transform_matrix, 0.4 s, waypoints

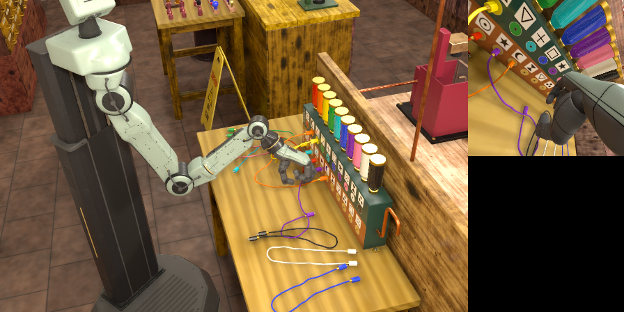R 530 357 136, 23 -22 -95, 79 61 5, 14, tips 22 33 129, 23 79 131, 8 53 89, -13 48 79. Base. Camera 1251 -811 1331, -52 60 -61, 78 62 -6
matrix: -0.569 0.789 0.230 0.530 0.759 0.612 -0.221 0.357 -0.316 0.049 -0.948 0.136; gripper: 0.014; thumb: 0.022 0.033 0.129; index: 0.023 0.079 0.131; middle: 0.008 0.053 0.089; ring: -0.013 0.048 0.079
base: 0.000 0.000 0.000

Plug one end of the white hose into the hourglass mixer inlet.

matrix: -0.753 0.487 0.442 0.599 0.440 0.873 -0.211 0.314 -0.489 0.036 -0.872 0.122; middle: 0.008 0.052 0.089
